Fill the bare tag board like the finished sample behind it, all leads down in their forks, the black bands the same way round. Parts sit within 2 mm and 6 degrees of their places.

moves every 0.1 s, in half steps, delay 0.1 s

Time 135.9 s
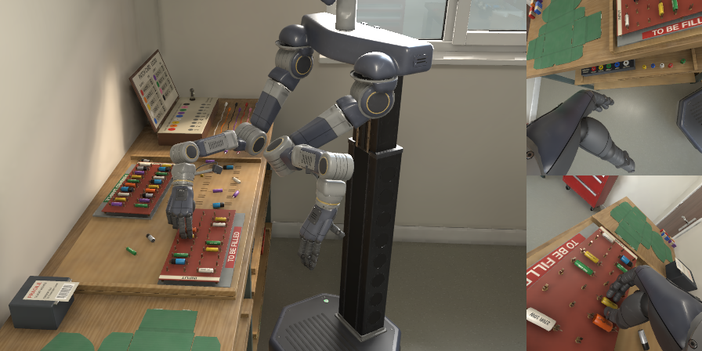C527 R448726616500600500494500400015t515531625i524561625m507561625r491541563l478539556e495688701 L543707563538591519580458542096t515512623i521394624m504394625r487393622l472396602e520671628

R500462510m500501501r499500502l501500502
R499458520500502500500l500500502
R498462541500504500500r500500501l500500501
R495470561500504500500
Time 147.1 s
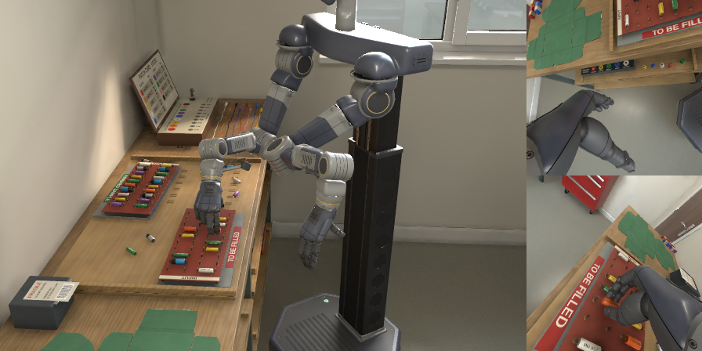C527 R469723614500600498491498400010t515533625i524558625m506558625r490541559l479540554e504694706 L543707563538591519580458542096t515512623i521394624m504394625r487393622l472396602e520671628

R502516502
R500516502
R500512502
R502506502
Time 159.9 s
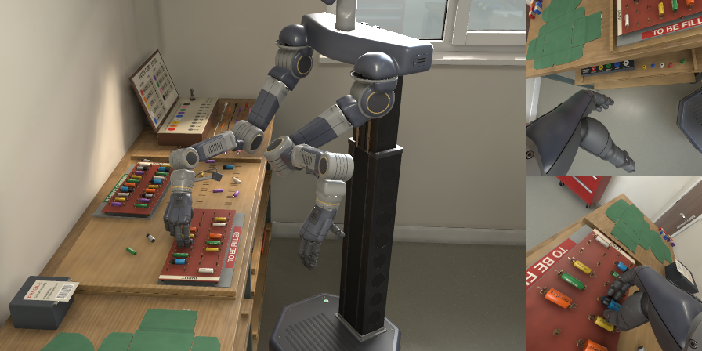C527 R447728607500600500490500401022t514528624i524565626m506564626r490541562l479539555e493684696 L543707563538591519580458542096t515512623i521394624m504394625r487393622l472396602e520671628

R501492506l500500502
R503490504
R503486504
R503478504l500500501
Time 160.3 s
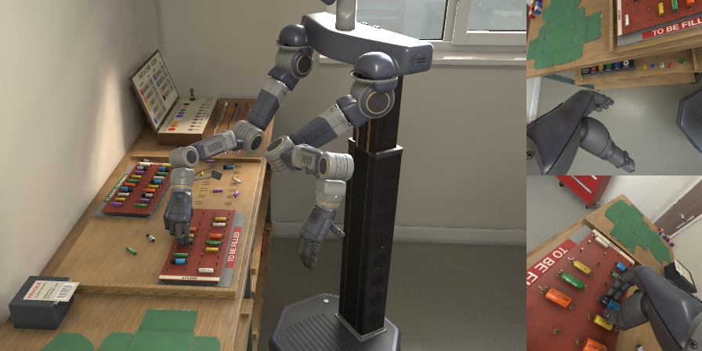C527 R447727608500600500490500401021t515529625i524565626m506565626r490541565l479538558e493684696 L543707563538591519580458542096t515512623i521394624m504394625r487393622l472396602e520671628

R499468506
R496462513500502500500l500501501
R492462530500506500500
R485466549500508500500
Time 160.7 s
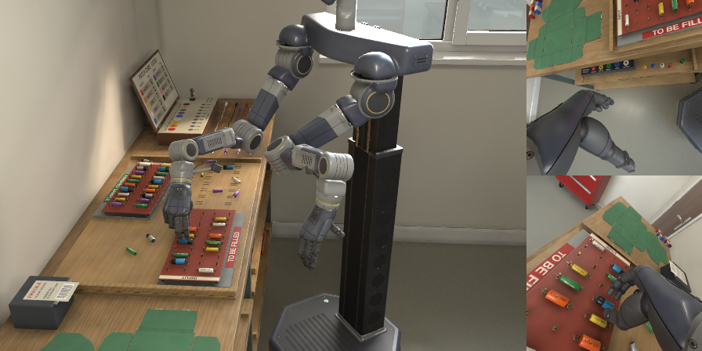C527 R447721609500600500489500401021t515529625i524565626m506565626r490541566l479538559e492684697 L543707563538591519580458542096t515512623i521394624m504394625r487393622l472396602e520671628

R478474568500512498500
R471482586500514498500
R468490596500512500500
R467496598500512500500e505520548
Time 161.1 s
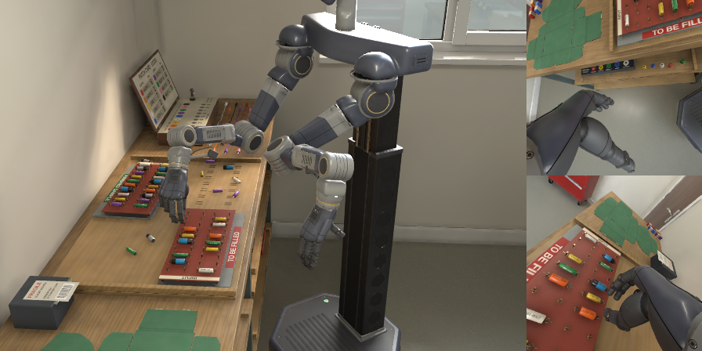C527 R442715623500600500481500402021t515529625i524565626m506565626r490541566l478539559e493687704 L543707563538591519580458542096t515512623i521394624m504394625r487393622l472396602e520671628

R467500598502512500500
R467498598502514500500
R467498598500514500500
R469500598500512500500
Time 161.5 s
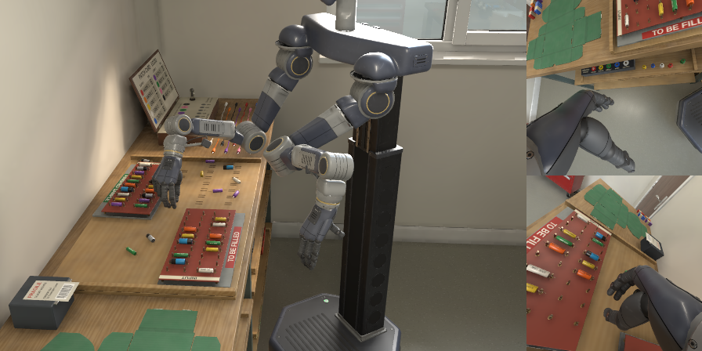C527 R434714644500600500471500404021t515529625i524565626m506565626r490541566l478539559e495692714 L543707563538591519580458542096t515512623i521394624m504394625r487393622l472396602e520671628

R469498598502512500500
R466498596502514500500
R466500596500514500500
R468500596500512500500
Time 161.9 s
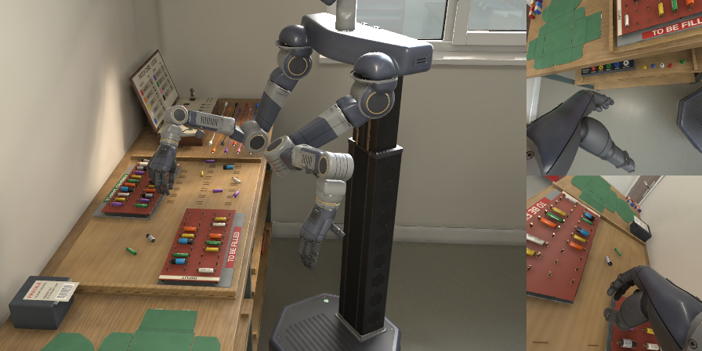C527 R428714663500600500463500407021t515529625i524565626m506565626r490541566l478539559e498694721 L543707563538591519580458542096t515512623i521394624m504394625r487393622l472396602e520671628

R469498598502512500500
R467498598500514500500
R466498596500514500500
R468498596500512500500
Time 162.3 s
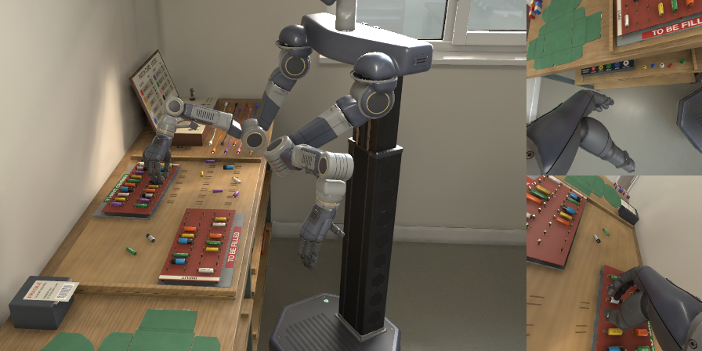C527 R419714687500600500453500412021t515529625i524565626m506565626r490541566l478539559e497694726 L543707563538591519580458542096t515512623i521394624m504394625r487393622l472396602e520671628

R468498596502512500500
R466500596502514500500
R466498596500514500500
R469498598500514502500
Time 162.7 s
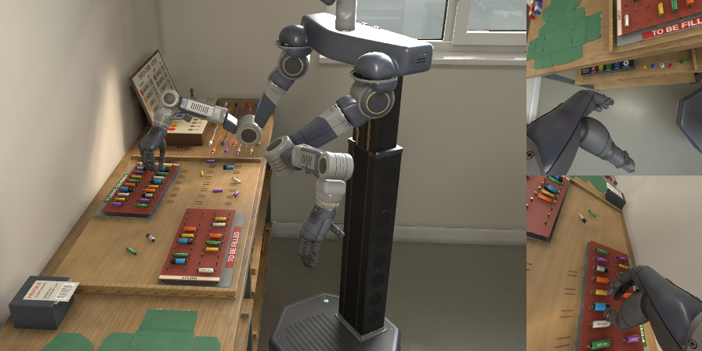C527 R412715706500600500445500416021t515529625i524565626m506565626r490541566l478539559e494691731 L543707563538591519580458542096t515512623i521394624m504394625r487393622l472396602e520671628

R469498598500514502500
R468498596500512500500
R468500596502512500500
R468506596502514500500
